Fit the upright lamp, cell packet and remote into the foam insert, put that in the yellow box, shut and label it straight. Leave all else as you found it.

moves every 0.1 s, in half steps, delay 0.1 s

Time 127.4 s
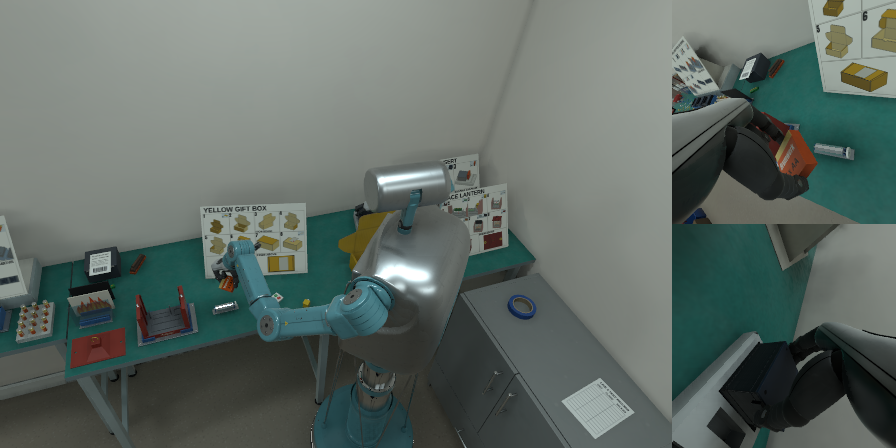C543 R559852652494589545401499487080t515503624i521602626m504593626e614758593 L424817510511599494592488462030t514485624i515425625m506455562e477777441

R499510498
R499510498502500501500
R500510500
R502510501
hold
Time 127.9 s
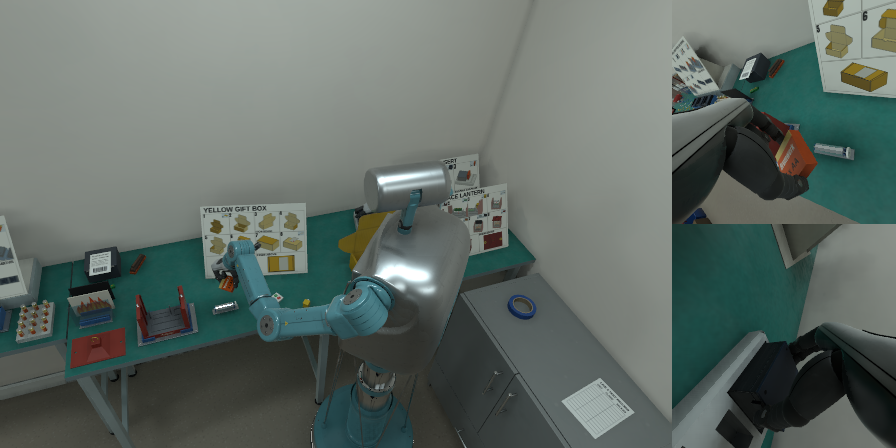C543 R559854652493588547401499487080t515503624i521602626m504593626e613762592 L424817510511599494592488462030t514485624i515425625m506455562e477777441

hold
R500500500
hold
Rt500515500i500494502m500494500
R500500500498500499500t499500500i500501500m500499500
Rt500499500m500501500
R500500500500500500500t500499500i500501500m500502500
R502488501t501500500m500503500
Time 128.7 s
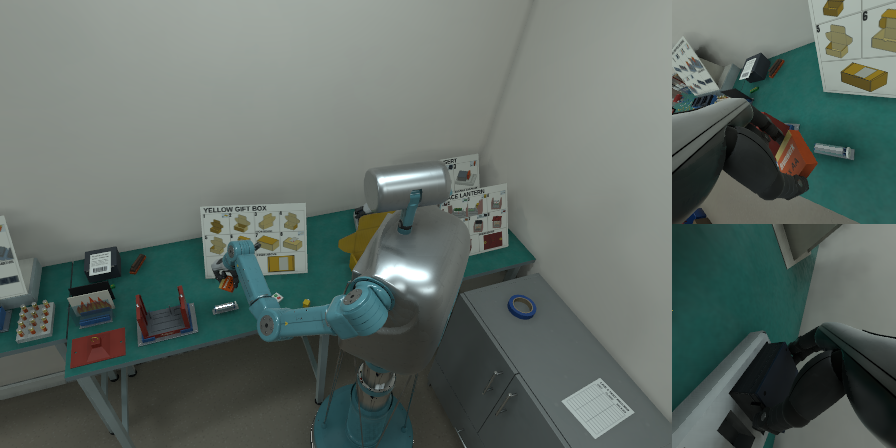C543 R559855652494589546401499487083t515500624i521602625m504594626e613762592 L424817510511599494592488462030t514485624i515425625m506455562e477777441

R502464501t500499500m500503500 Lt503473494
R500448500t500491500i500502500m500508500
R498448499t500491500m500506499
R498462499i500502499
hold
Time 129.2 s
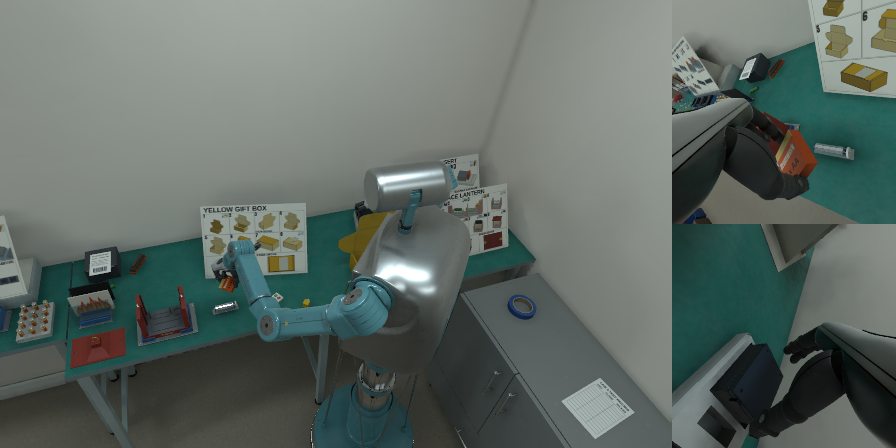C543 R559846652494588546401499487096t515492624i521604625m504601626e616753594 L424817510511599494592488462030t515485624i515425625m506455562e477777441

R500496500
hold
Ri500503499
Ri500502499
Ri500501500
Rm500494500
Rt500499500i498503499m500469493
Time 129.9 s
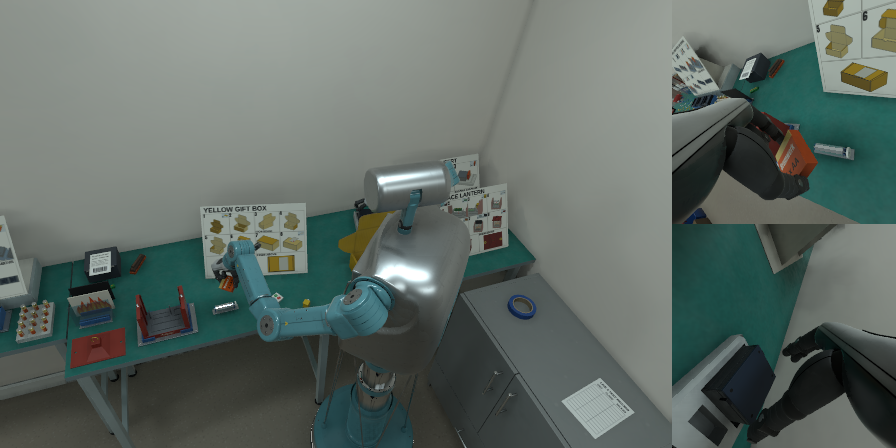C543 R559844652494588546401499487096t515491624i521601626m504602625e617751595 L424817510511599494592488462030t515485624i515425625m506455562e477777441

Rt500498499i496503498m501448472
Rt500497499i495503498m502452455
Ri498502499m500474462
Ri498505498m500491477
Ri498505499m501498494
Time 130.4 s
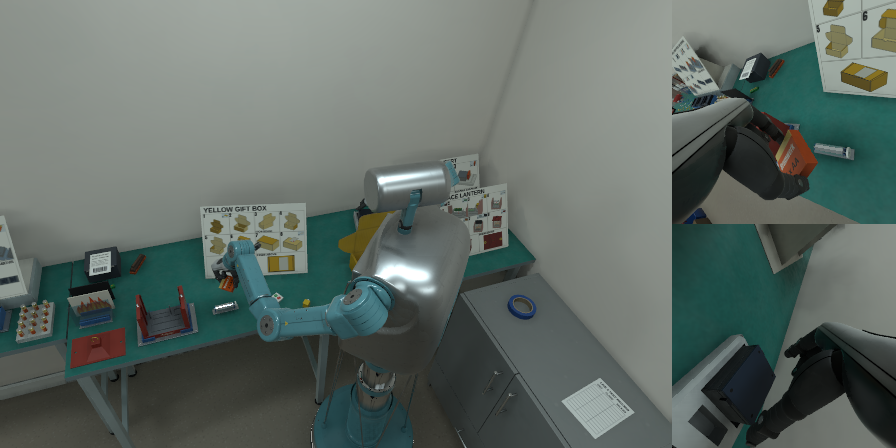C543 R559844652494588546401499487070t515488623i517602625m505545581e617751595 L424817510511599494592488462030t515485624i515425625m506455562e477777441

Rm501499495
Rt500503501i499499500
R492490493499500504500t500510501i500493501 L501486502502498501500
R477476485497498510500t500516501i500489501 L501464504506496500500
R460460473493496515500i500492501 L502434507513494500500
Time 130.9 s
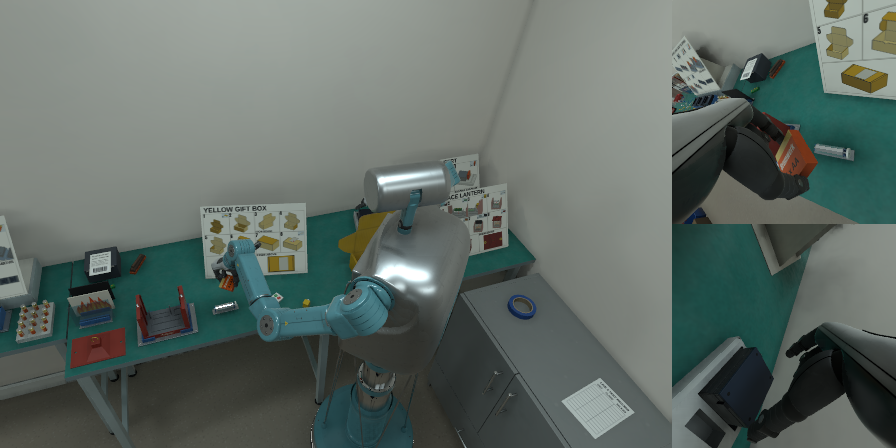C543 R558842651492589546401497487062t515494624i515600625m506543575e617750595 L424815511511599495592488463030t515485624i515425625m506455562e477777441

R446446465492494521500t500504500i500493500 L503414509516492501500
R437438458491494522500t500502500 L502400513520490502500e484480497
R434434457489494524500t500506500i500491500m500500498 L502396513521490500500e471464491
R432434457488492526500t500501500i500499500m499500500 L502394513521490500500e462452487
R432434457490492526500t500501500i500500501m500500501 L504394514521490500500e467452492
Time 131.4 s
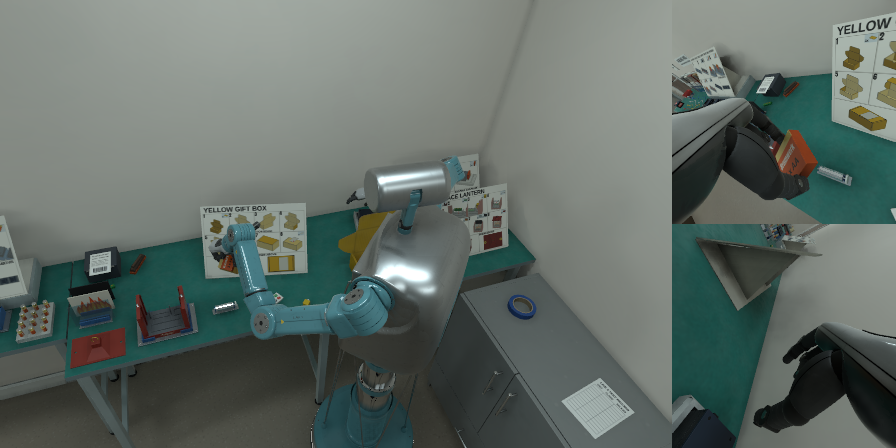C543 R542827641473589538404478483045t515506624i515588625m506543574e620744595 L425791514510599512595495469030t515485624i515425625m506455562e472773440

R434434457490494526500t500498500i500502500m500500501 L504396514521490500500e470450495
R435434458488494526500 L504396514521490500500e477454501
R434434457490494526500 L507402512521490500500
R434434457490492526500 L509412513523490501500
R434434457490492526500 L511428512525488501500e490478497
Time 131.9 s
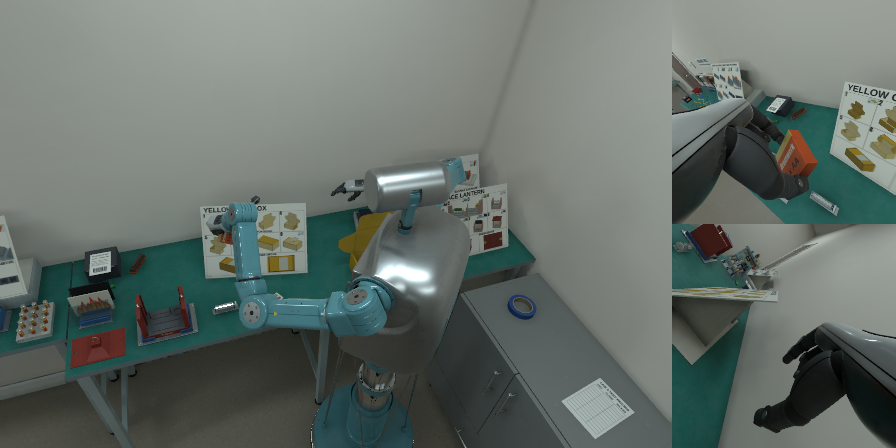C543 R523809629451583528413454481047t515504624i515589625m506543575e622744594 L426764519507594532597500478030t515485624i515425625m506455562e465761439

R434436457488494526500 L514444510527486502500e491486487
R432436455488494526500 L516462509530484503500
R434436455490492526500 L520478510533484502500
R437440452490492526500 L524486511533484502500
R439444444491494524500 L526490512533484502500
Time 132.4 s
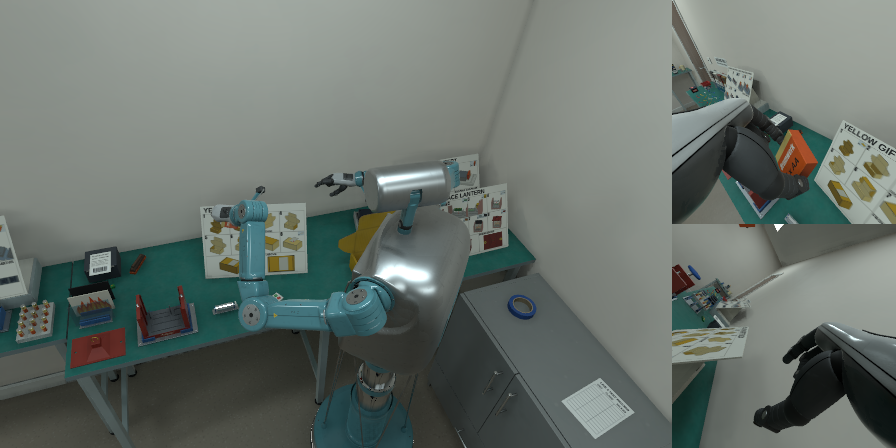C543 R505792617431571516427434482047t515504624i515589625m506543575e619749594 L430752522499582557600506492030t515485624i515425625m506455562e465761438

R444448435491494524500 L526492510533484502500
R450452429490494526500 L524492509533484502500e519534493
R452458423490494526500 L522492509533484502500e512524487
R456460418491492524500 L524492509533484502500e513524491
R457462414489492524500 L520494510527488500500
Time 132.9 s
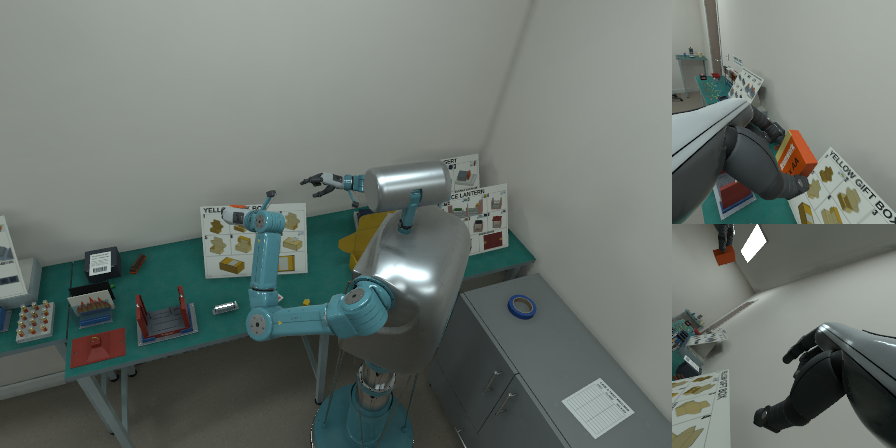C543 R490778598417555506445418485047t515504624i515589625m506543575e614763591 L436749526488562578599507509030t515485624i515425625m506455562e470770437

R457464412488494526500 L516496509521490500500
R457464412490494526500 L509496505512494502500
R457464412491494524500 L504498501
R457464412491492524500
R457464414491492524500
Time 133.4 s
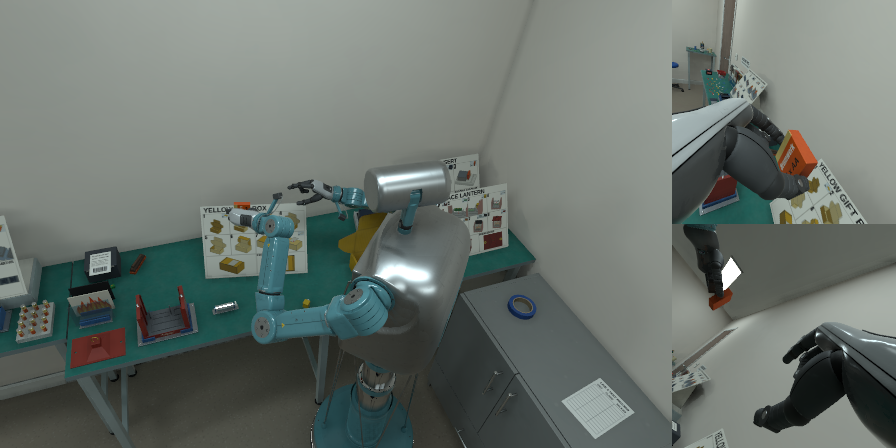C543 R478768575406535497465407491047t515504624i515589625m506543575e603783581 L439747527482551584598506517030t515485624i515425625m506455562e473775437

R457462414491494524500
R457464412489494524500
R457464412489494524500
R457464412491492524500
R457466414491492524500
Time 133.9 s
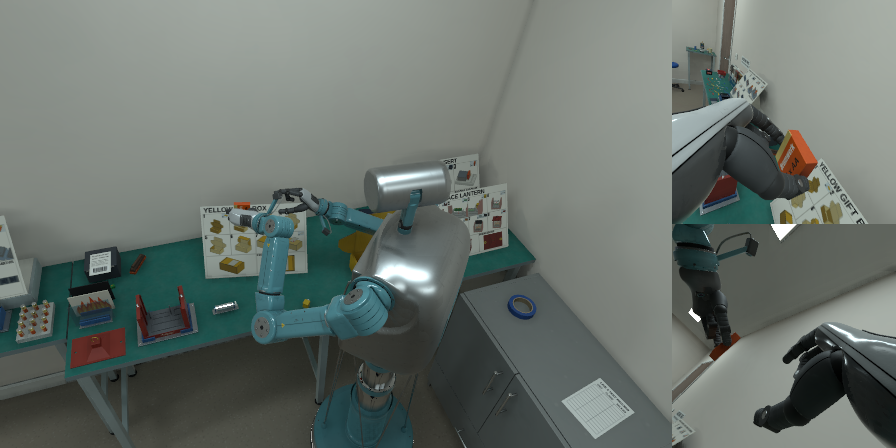C543 R466757551401513489487401498047t515504624i515589625m506543575e585798563 L439747527483551584598506517030t515485624i515425625m506455562e473775437

R458468417491494524500
R463470428492496521500
R472478446493496515500
R484488470
R495496488499498504500
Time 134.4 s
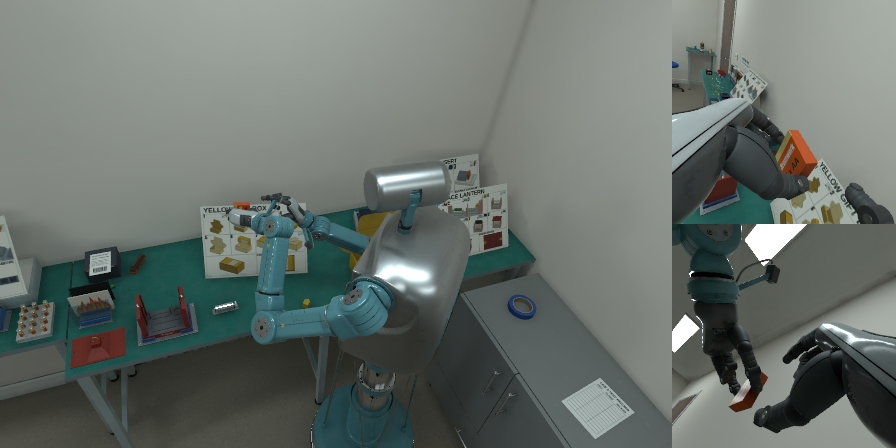C543 R457749533401494484505400505047t515504624i515589625m506543575e569803545 L439747527483551584598506517030t515485624i515425625m506455562e473775437

R501498498
hold
hold
R487500500501500498500
R467498498
R457498496
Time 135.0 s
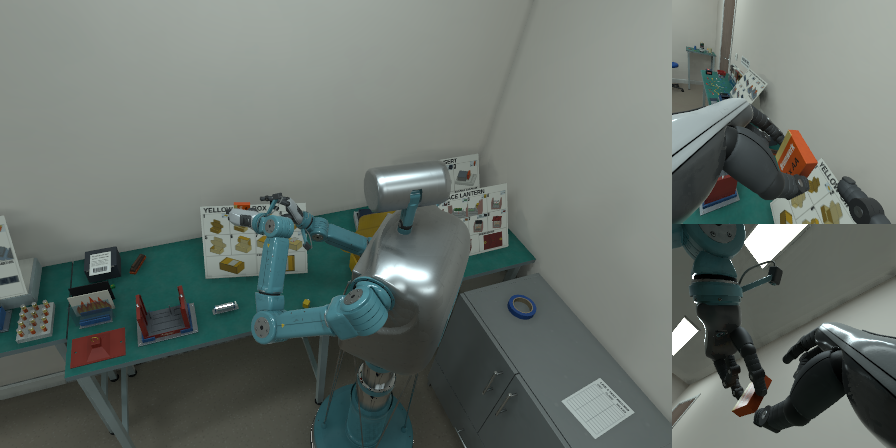C543 R456748532402493484506400505047t515504624i515589625m506543575e567803544 L439747527483551584598506516030t515485624i515425625m506455562e473775437

R458496494
R464498495
R468498497
R478498498
R490498497
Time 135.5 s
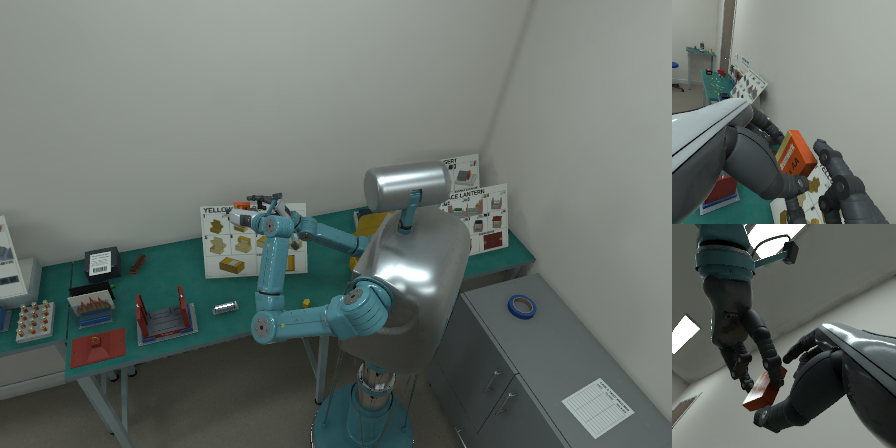C543 R445748531402494484505400505047t515504624i515589625m506543575e557800543 L439747527483551584598506516030t515485624i515425625m506455562e473775437

hold
hold
hold
hold
R500502500501498498500t500503500i500496500
Rt500505500i500494500
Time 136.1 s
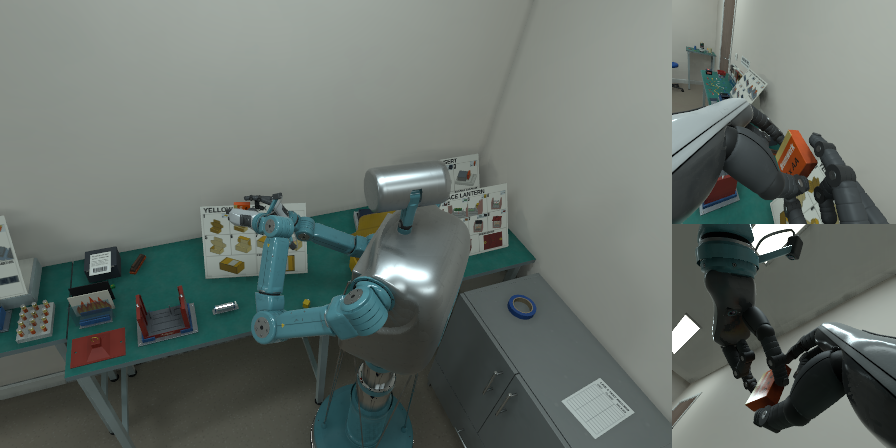C543 R444748530402494484505400505047t515504624i515589625m506543575e556800543 L439747527483551584598506516030t515485624i515425625m506455562e473775437

hold
R500498500t500504500i500495500
Rt500504500i500495500
Rt500504500i500495500
Rt500504500i500495500
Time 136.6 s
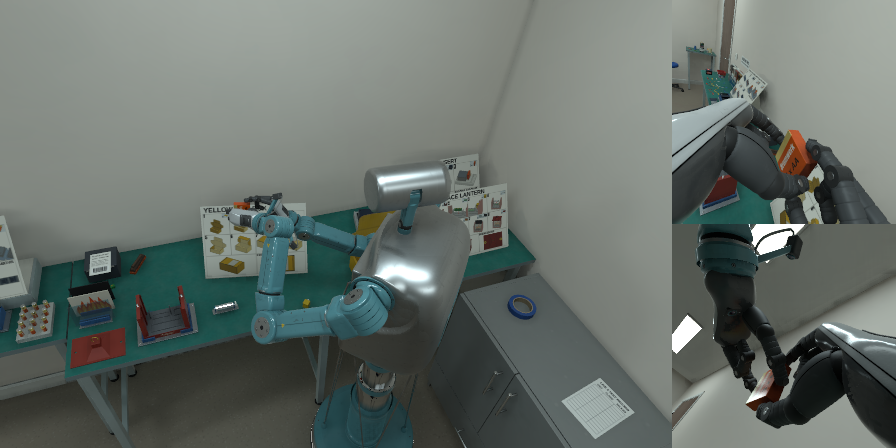C543 R444748530402495483504400505036t515511624i515580625m506543575e556800544 L439747527483551584598506516030t515485624i515425625m506455562e473775437

Rt500499500i500495500
Ri500495500
R500500500t500501500i500499500
Rt501511499i501491499m500500498
Rt501522497i502482496m500500497
Rt502527495i503475493m500500497
Rm500500497
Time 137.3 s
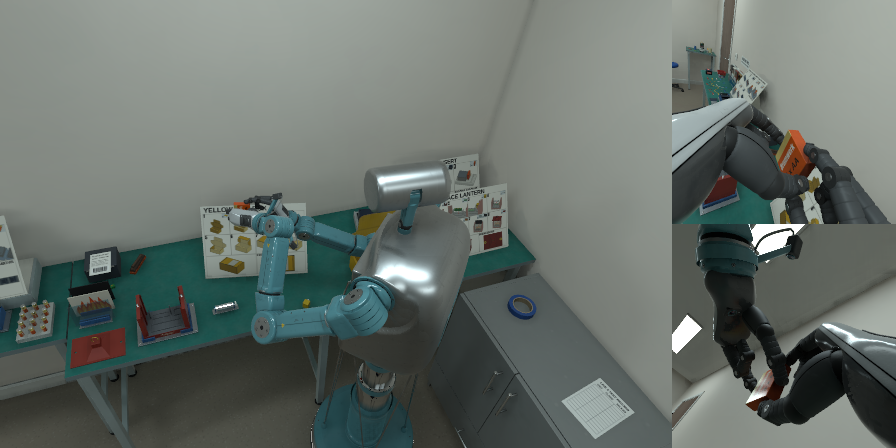C543 R444748531402495483504400505031t515513624i516575625m506544573e556800544 L439747527483551584598506516030t515485624i515425625m506455562e473775437

Rt502527495i503473493m500500497
Rm500500497
Rm500500497
R501500498m500500497
hold
Rt502528494m500500497
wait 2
Rm500501498 Lt501486498i502514498
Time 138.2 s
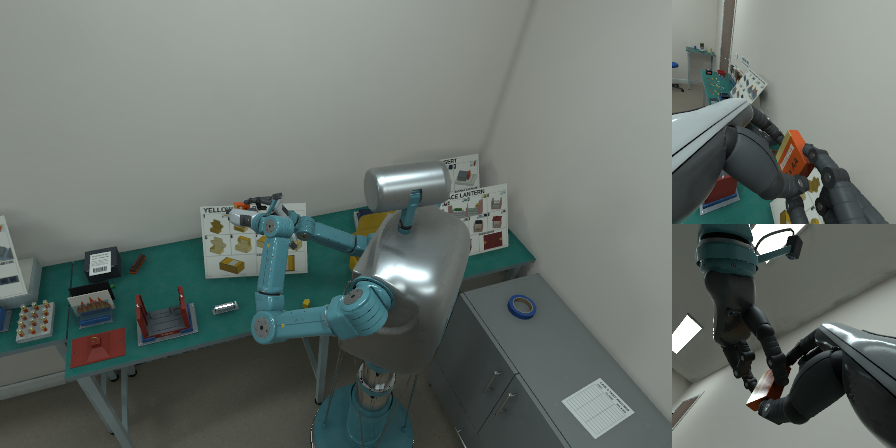C543 R444748530402495483505400505030t515514624i516574625m506544565e556800544 L439747527483551584598506516030t515485624i515425625m506455562e473775437

Lt499500500i500501500
Lt500501500i500499500
L501498498t500501500i500499500
L504492487t500501500i500498500
L506484475t500502500i500498500
L508476461t501508500i500491500m500501504
L509472455t501506500i500491500m500501506
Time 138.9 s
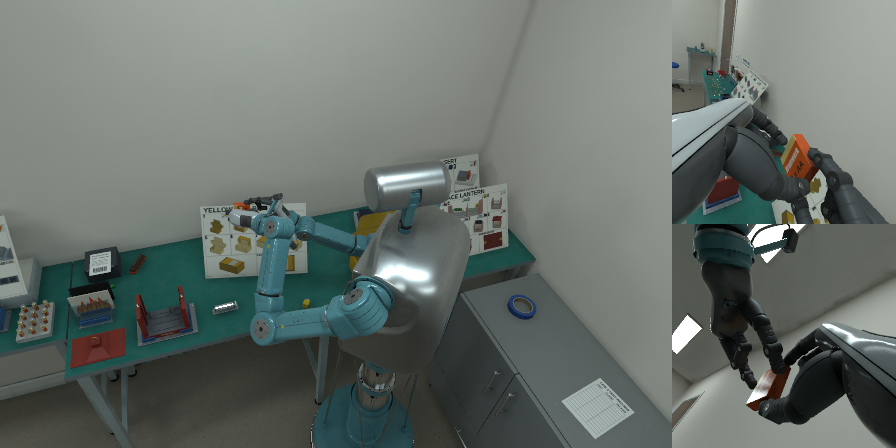C543 R444748530402495483504400505031t515514624i516574625m506545563e556800543 L440745524483551584598506517036t514489624i515421625m506455562e473775436

L508476459i500494500m500500507
L507482471t500501500m500500506
L503490484t500499500m500500506
Lt500499500
L500500500
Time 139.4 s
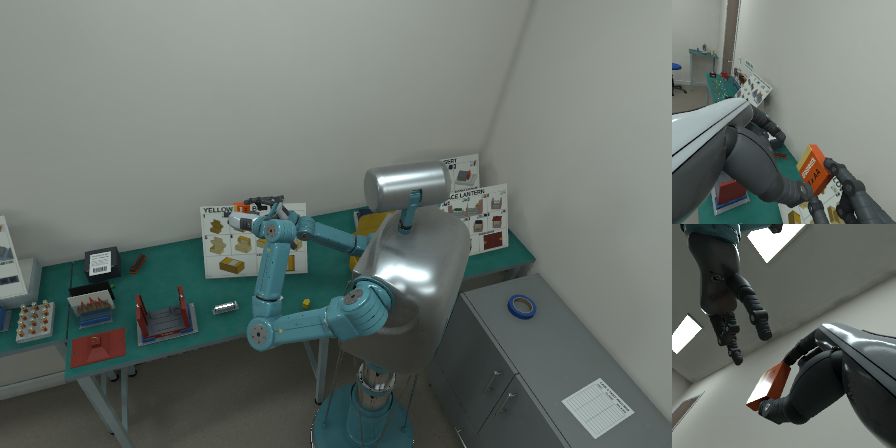C543 R444748530402495483504400505031t515514624i516574625m506545563e556800544 L441740516483551584598506516044t515494624i515414625m506456573e471773432

hold
R503500503498502499500
R518502518497502495500t503527494
R533506537495504490500
R551510559493504483500
R564512573490506478500
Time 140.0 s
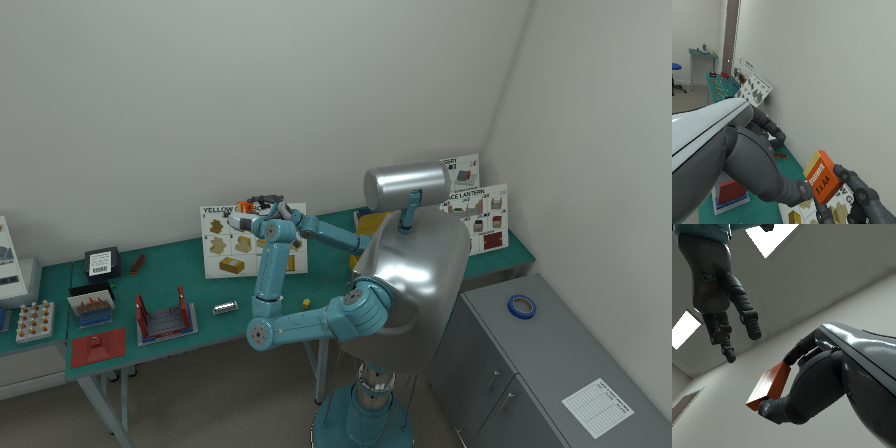C543 R448749534401498485501400507031t515514624i516574625m506545563e560801545 L441740516483551584598506516043t515493624i515414625m506456574e471773432

R570512581488508476500
R572514582488508476500
R571514584488508478500
R571514584488508478500
R569514583488506476500e584470561
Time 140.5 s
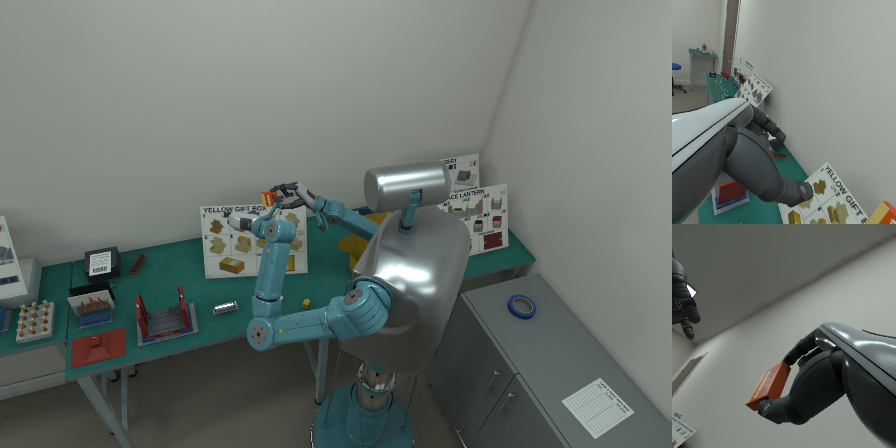C543 R466753555402518490480404518031t516514624i516574625m506545563e581801557 L441740516483551584598506516043t515493624i515414625m506456574e471773432

R570514581490506476500e587458564
R569512583490508476500e589450560
R569514583488508476500
R567518583488510476500
R563524582488510476500
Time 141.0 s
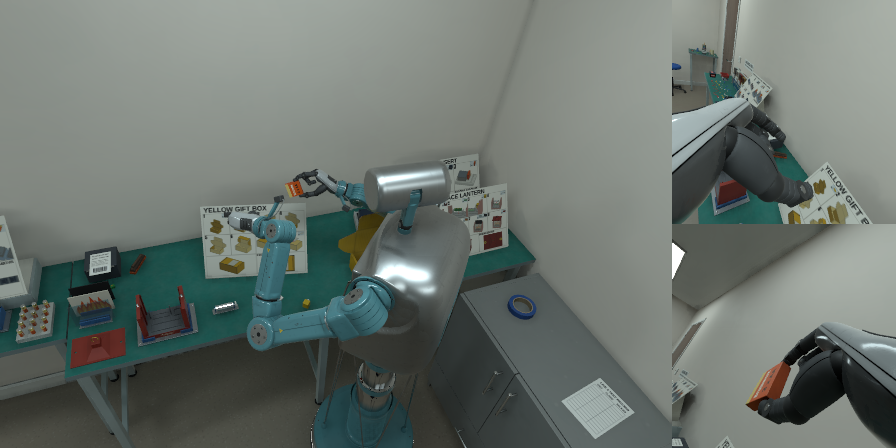C543 R485758578408539493461413529031t516514624i516574625m506545563e604789573 L442740516483551584598506516043t515493624i515414625m506456574e471774432

R559532580487512475500
R558540580487514473500
R556548579487516473500
R553552581485518473500
R551554580485518473500
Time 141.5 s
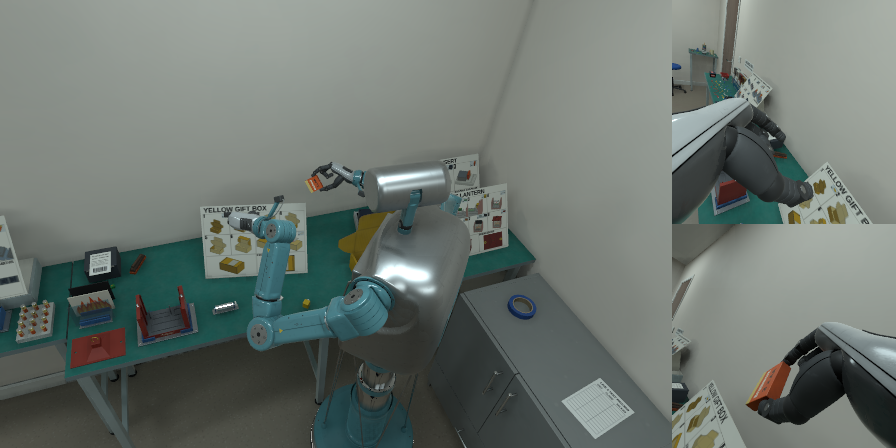C543 R501767599419559496446428543031t516514624i516574625m506545563e623771580 L442740516483551584598506516043t515493624i515414625m506456574e471773432

R549554579487518473500
R549556579487518473500
R552556578486518471500
R552556576486518471500
R553556574487520473500
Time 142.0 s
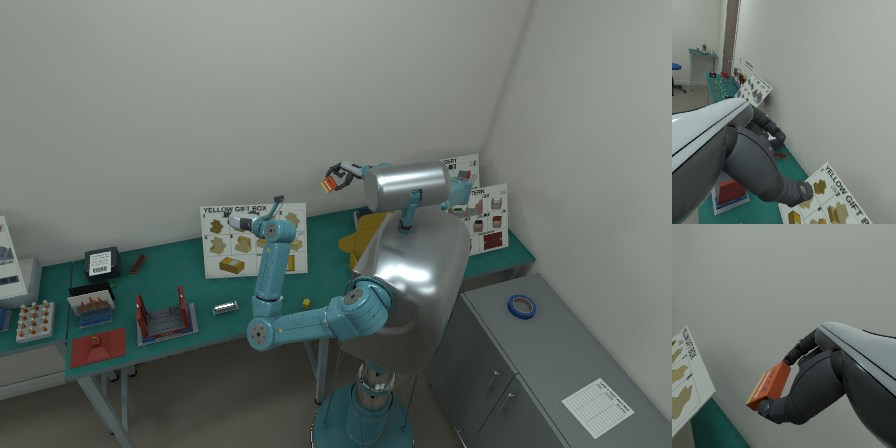C543 R515783620436577499439450561031t516514624i516574625m506545563e630756584 L442740516483551584598506516043t515493624i515414625m506456574e471773432

R555556573487524473500t503527495e498488506
R558556572489524474500
R558558570489526474500e492502506
R559560568490526472500e488510507
R560558564490526472500
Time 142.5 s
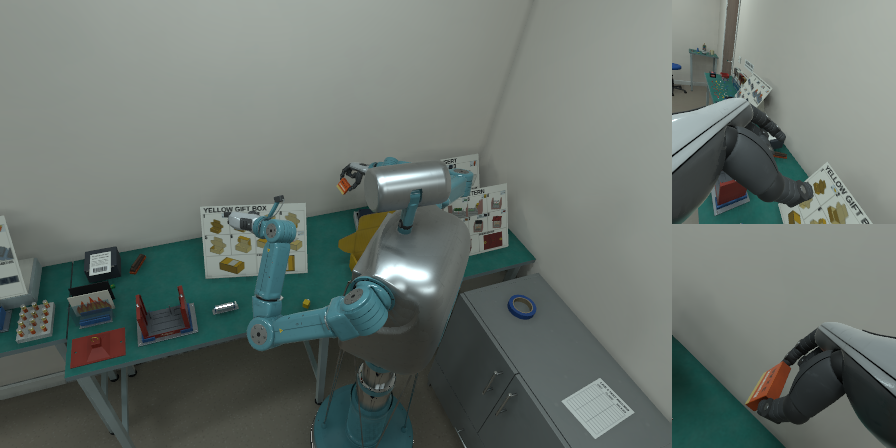C543 R531799639456590500444472578031t516514624i516574625m506545563e629751587 L442740516483551584598506516043t515493624i515414625m506456574e471773432

R564558559491528474500
R571558548491530474500 L500500500
R576556538492530477500
R582556525494528477500
R587556516496530478500e509510490
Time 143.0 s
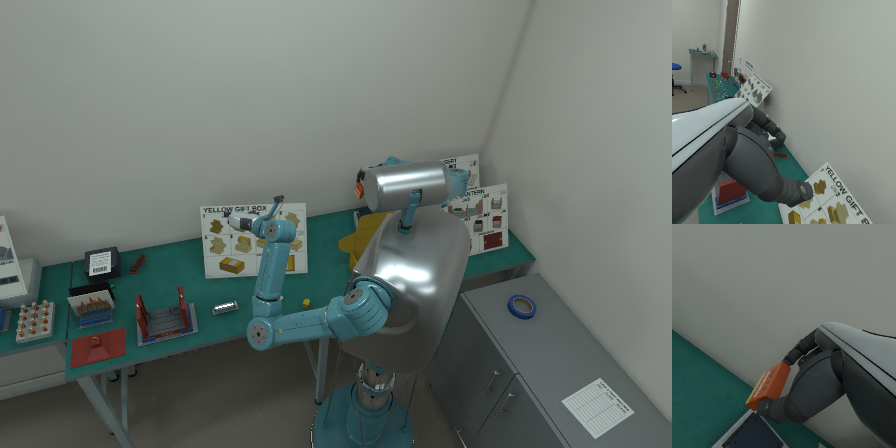C543 R549815653478597499461492592031t516514624i516574625m506545563e626752588 L441740516483551584598506516043t515493624i515414625m506456574e471773432

R590556512496530478500 Le497496495
R587556509496528478500
R569558508497522482500
R544556505499516489500
R522552502500508494500
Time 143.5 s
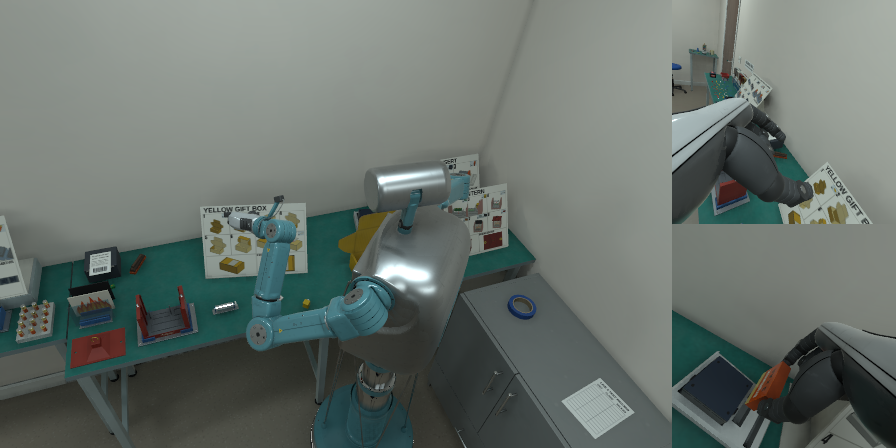C543 R572830656496600499484501599031t516514624i516574625m506545563e628755586 L442740516483551584598506516043t515493624i515414625m506456574e471773431

R508546500
R502526501
R500508500
hold
hold
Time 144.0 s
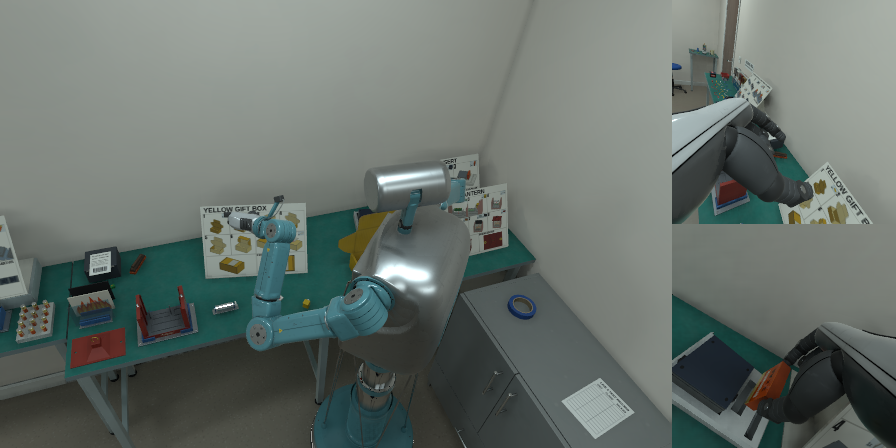C543 R575839657499600499488501599031t516514624i516574625m506545563e625760586 L441740516483551584598506516043t515493624i515414625m506456574e471773431

R498518499498502499500
R498536501496502499500
R496544501496500499500
R498540499
R501524498
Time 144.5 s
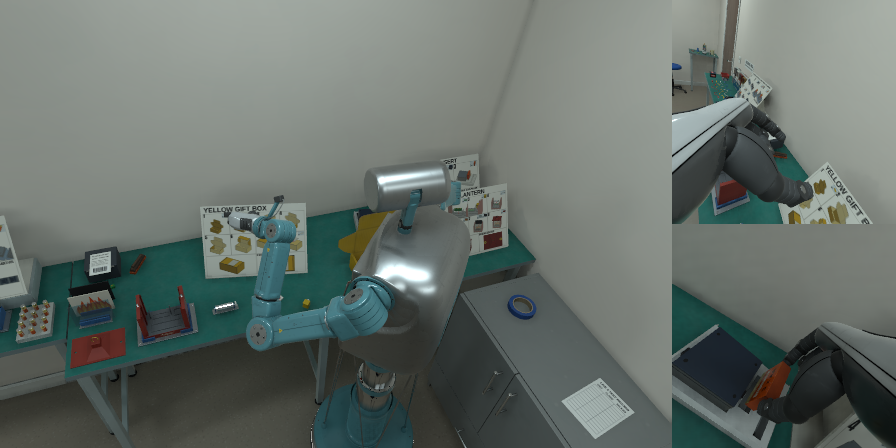C543 R574847657499600496488504599031t516514624i516574625m506545563e622763586 L441740516483551584598506516043t515493624i515414625m506456574e471773431

hold
R500500500
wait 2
R500504500502496501500
R501508502503494503500
R501510502
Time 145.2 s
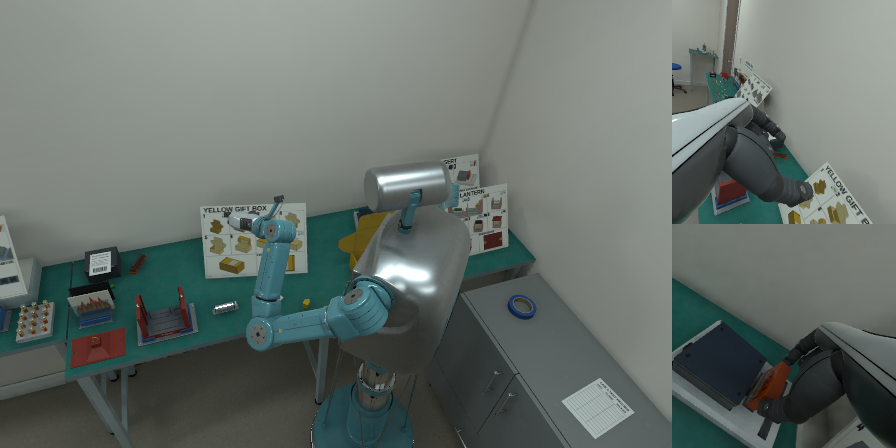C543 R574849657499600497487503599031t516514624i516574625m506545563e621766585 L441740516483551584598506516043t515493624i515414625m506456574e471773431

R500510500
R500512500
R500510500
R500510500
R500512500
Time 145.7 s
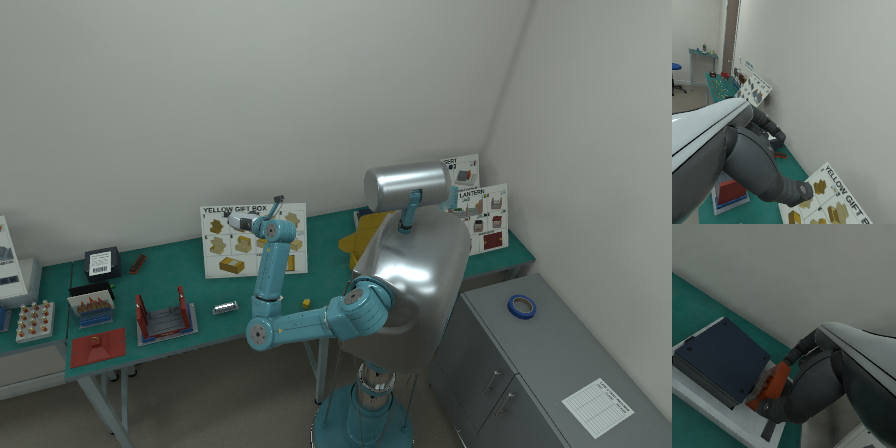C543 R575852657498600498486502599031t516514624i516574625m506545563e620768585 L441740516483551584598506516043t515493624i515414625m506456574e471773431

R500512500
R500510500
R500510500
R500510500
R500512500
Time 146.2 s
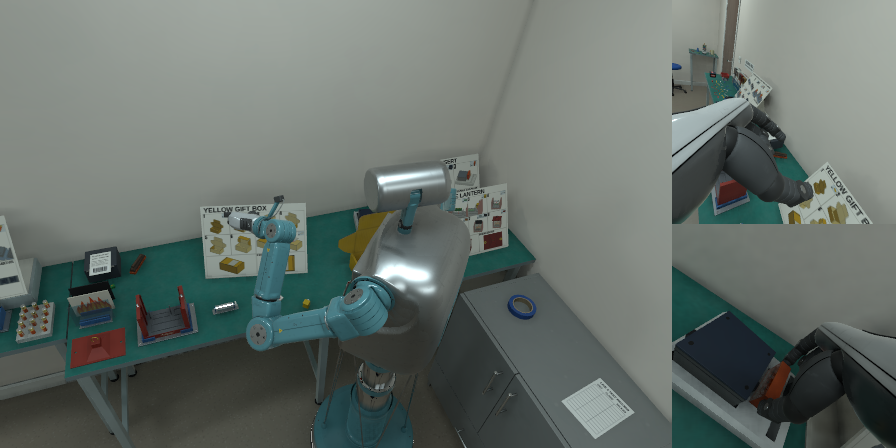C543 R575855657498600498486502599031t516514624i516574625m506545563e618770584 L441740516483551584598506516043t515493624i515414625m506456574e471773431

R500512500
hold
hold
hold
Rt501521496i502480495
Rt500507499i500493499
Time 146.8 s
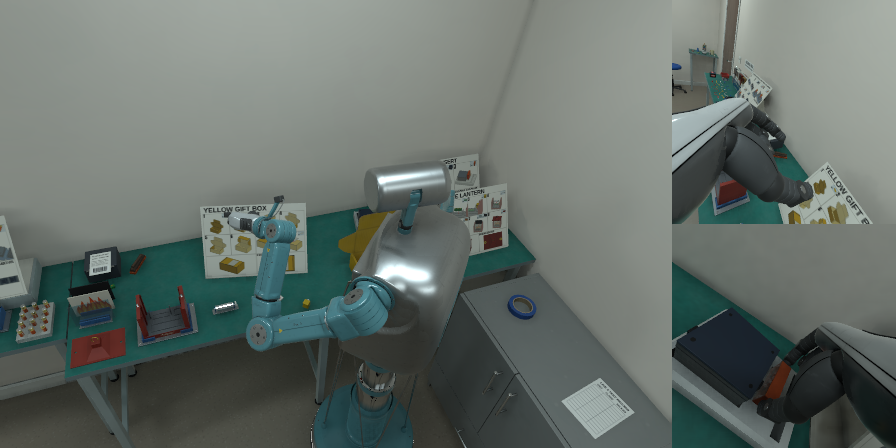C543 R575857657498600498486502599032t516513624i516574625m506545563e617771584 L441740516483551584598506516043t515493624i515414625m506456574e471773431

Rt500499500i500501500
R500498500t500499500i500501500
R502478501t500499500i500502500
R502456501t500498500i500502500
R500446500t500495500i500507500m500500502e525456514
R498452499t500495500i500508500m500499506
R498472499t499498500
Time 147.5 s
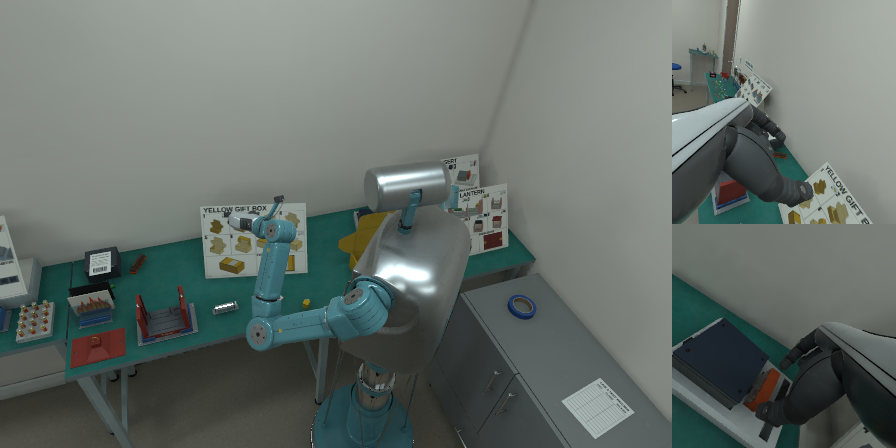C543 R575849657498600498486502599037t516509624i516579625m506545563e621766585 L442740516483551584598506516043t515493624i515414625m506456574e471773431

R500490500m500500506
Rt499501500m500500506
hold
R499498502t500501500 L500504500t500498500i501502500
R502484501i499500500m500500501 L502522501496506499500t500497500i501503500
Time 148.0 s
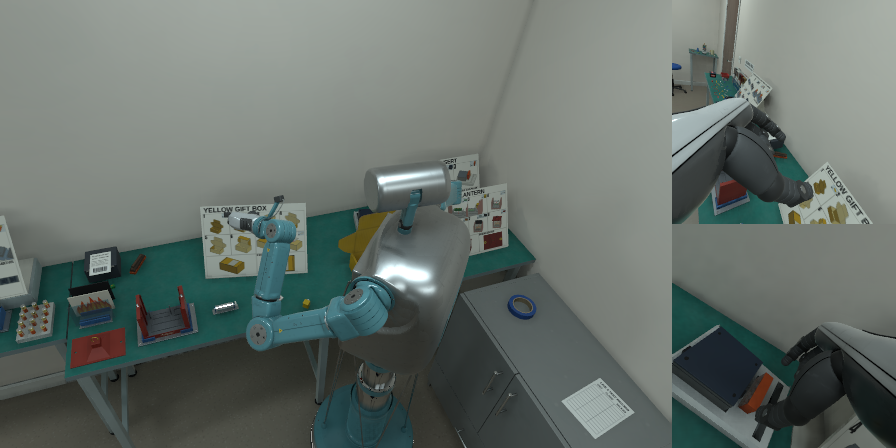C543 R575846657498600498486502599042t515507624i516585625m506544573e623763586 L441740516483551584598506516043t515493624i515414625m506456574e471773431

R506468500 L505546504488512498500t500488500i501511500m500500498
R511454499502502501500 L509572505482518499500t500499500i500501500m500500501
R514452502504502499500 L511592505477524499500t500491499i500509499m500500499
R520470502506502500500 L510602507475528499500t500504500i500496500m500500501e511518455
R522492502506502500500 L510604509475528499500t500503500i500497500e508512459
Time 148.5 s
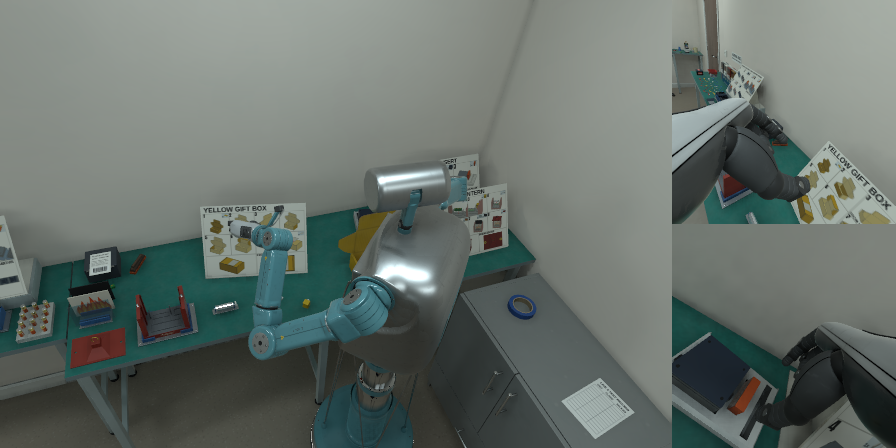C543 R577837657498600500487500599042t515508624i515585625m506544574e627757586 L444755517493561579600507503033t515487624i516420625m506456574e473777425

R516504503 L509604511477528499500
R506502502502500501500 L509604513479530500500
L506606514481530501500
L506604514483530501500
L510606516484528499500
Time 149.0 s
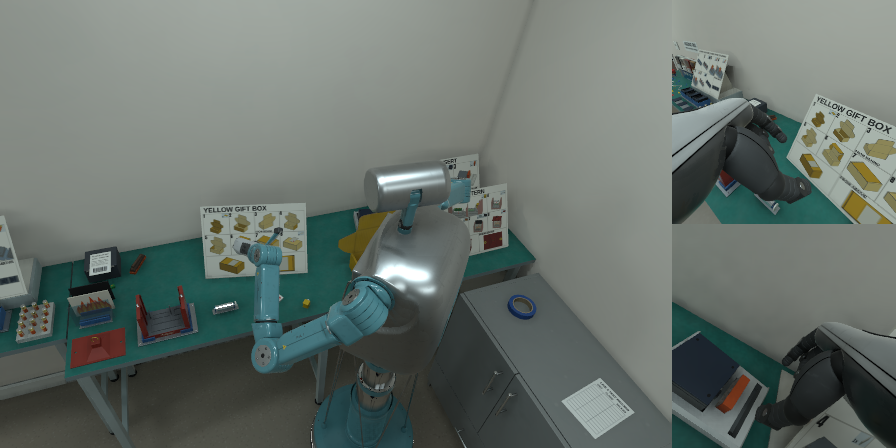C543 R580836658498600503487497599042t515508624i515585625m506544574e629758583 L447783519512576564597505475037t515489624i516417625m506456574e476781417

L512604514485526500500e507508496
L514604515489524501500e508510500
L516604515491520503500e513514506
L520604516491518503500
L521602519493516504500
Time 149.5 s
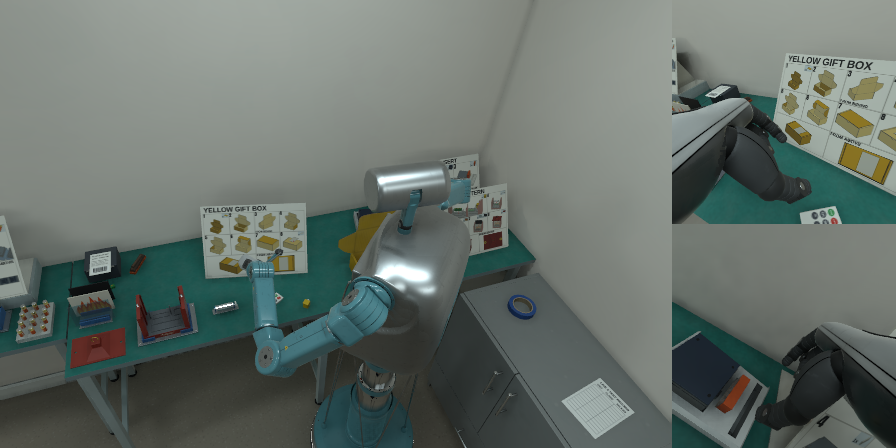C543 R580836658498600503487497599042t515508624i515585625m506544574e629758583 L450812523525583550588501453038t515489624i516417625m506456574e479784417

L523602520493514502500
L525602520493514502500
L525600522495512503500
L523598520494512505500
L517588513
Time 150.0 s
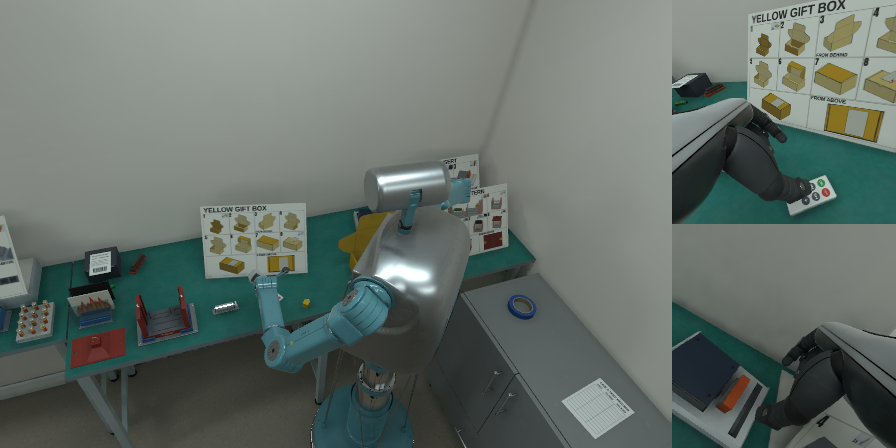C543 R580836658498600503487497599042t515508624i515585625m506544574e629758583 L457839528529587540581500442038t515489624i516417625m506456574e484789425

L510574507498504501500
L505560504
L499548502
L498528499
hold
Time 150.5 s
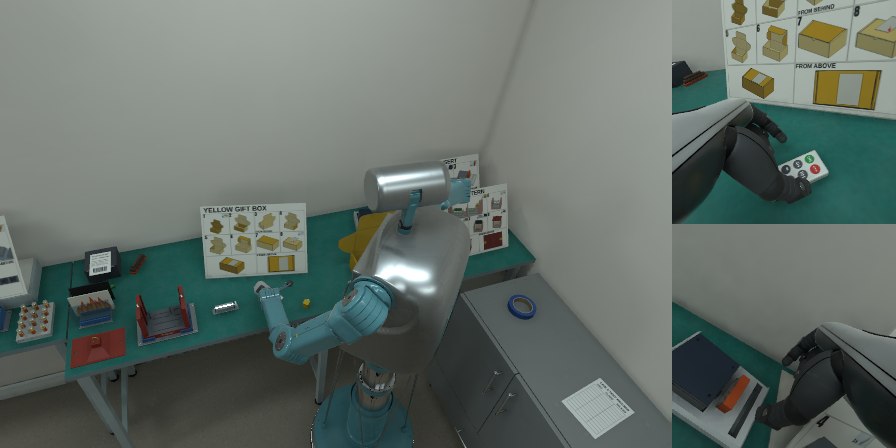C543 R580836658498600503487497599042t515508624i515585625m506544574e629758583 L459858530530588537579499438038t515489624i516417625m506456574e488791433

hold
hold
L500502500
L500508500499502502500
L499510502
L499510502
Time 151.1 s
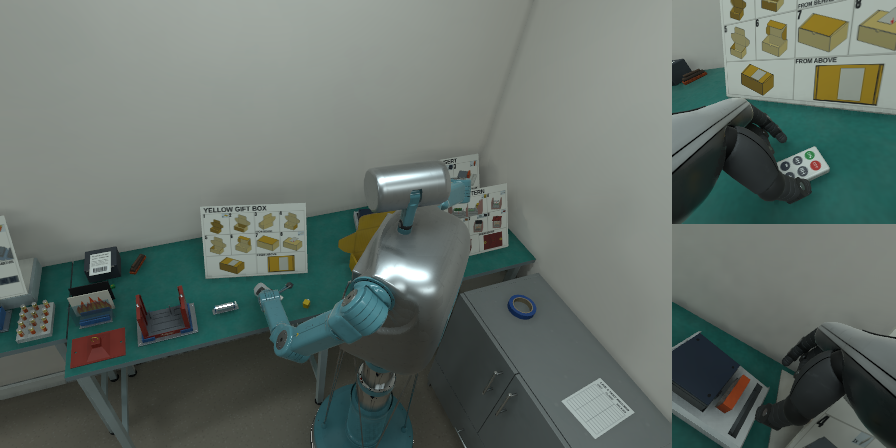C543 R580836658498600503487497599042t515508624i515585625m506544574e629758583 L459860530529588537578500438038t515489624i516417625m506456574e489791434

L500510500
L500512500
L500512500
L500510500
L500512500
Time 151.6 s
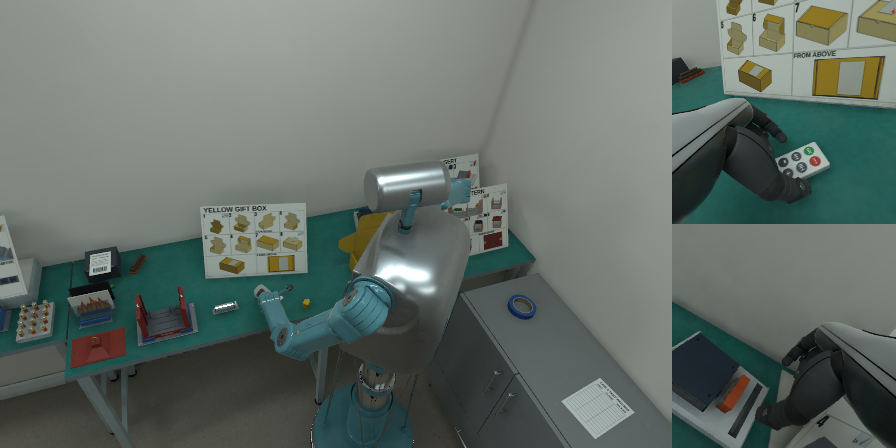C543 R580836658498600503487497599042t515508624i515585625m506544574e629758583 L459863530529588537578500438038t515489624i516417625m506456574e489791436

L500512500
L500512500
L500510500
L500510500
L500500500
